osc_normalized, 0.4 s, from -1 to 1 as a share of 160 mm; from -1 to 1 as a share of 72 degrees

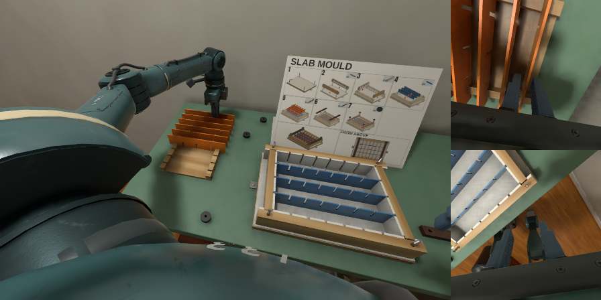R 391 -145 210, 0 0 -100, 0 -100 0, 41. L 543 480 47, 0 0 -100, 89 46 0, 17. Base. Head 40 46. Camera 91 52 486, 53 45 -72, 64 -77 0

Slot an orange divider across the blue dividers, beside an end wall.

[0.000, 0.000, 0.000, 0.000, 0.000, 0.000, 0.26, 0.000, 0.002, -0.011, 0.000, 0.000, 0.000, 1.00, 0.000, 0.000, 0.000, 0.000, 0.000]
